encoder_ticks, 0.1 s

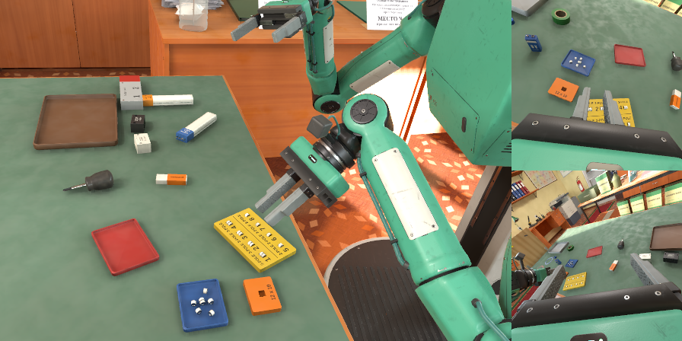R joints 32 23 -13 134 -129 76 22, 547 -104 264, 66 70 -28, 64 -72 -28, 110. L joints 39 46 -45 136 -164 109 76, 534 271 108, 69 28 -66, 41 -91 5, 22. Torso joints 472. Camera 633 820 568, -10 -82 -57, -99 6 10
2413,2310,1900,3577,581,2911,2295,110,2491,2571,1537,3597,180,3285,2915,22,472

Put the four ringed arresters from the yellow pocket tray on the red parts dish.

2411,2310,1900,3577,581,2909,2293,110,2555,2578,1384,3556,181,3319,3061,22,473
